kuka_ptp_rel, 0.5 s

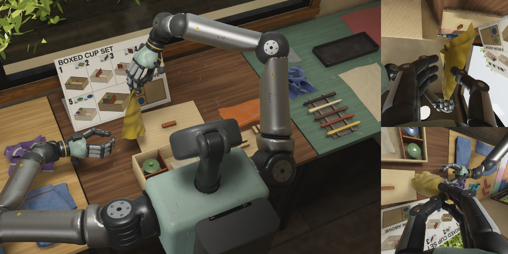R joints 137 19 -123 85 -34 62 87, 541 24 363, -15 51 -85, -10 84 53, 0, tips 0 -5 144, 23 -3 145, 0 11 150, -23 -3 145. L joints 73 68 -93 101 -12 52 -30, 516 143 157, 0 -99 -15, 100 0 1, 24, tips 0 21 145, 23 -20 146, 0 -20 146, -23 -20 146. Torso joints 614. Base. Camera -525 382 1554, 55 -30 -78, -42 -91 5

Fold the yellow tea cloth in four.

L: PTP_REL {A1 -2.13, A2 -2.67, A3 0.52, A4 0.81, A5 1.89, A6 -3.16, A7 0.22}
L: GRIP(23.9)
